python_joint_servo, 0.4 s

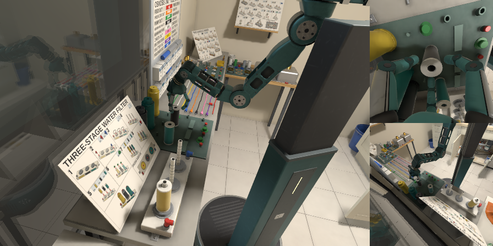R joints -55 21 93 -23 -80 -147, 383 354 111, 0 0 -100, -95 -32 0, 62, tips 0 -39 152, 34 20 152, -34 20 152. Torso joints 789. Base. Camera -564 664 697, 77 -30 -56, -31 -95 9
arm.servo_j([-0.953, 0.359, 1.619, -0.393, -1.397, -2.565])
arm.gripper.move(0.062)
arm.move_thumb(0.000, -0.039, 0.152)
arm.move_index(0.034, 0.020, 0.152)
arm.move_middle(-0.034, 0.020, 0.152)
torso.move(0.789)
base.move(0.000, 0.000, 0.000)

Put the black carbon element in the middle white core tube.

arm.servo_j([-0.953, 0.348, 1.583, -0.398, -1.352, -2.546])
arm.gripper.move(0.060)
arm.move_thumb(0.000, -0.037, 0.152)
arm.move_index(0.032, 0.019, 0.152)
arm.move_middle(-0.032, 0.019, 0.152)
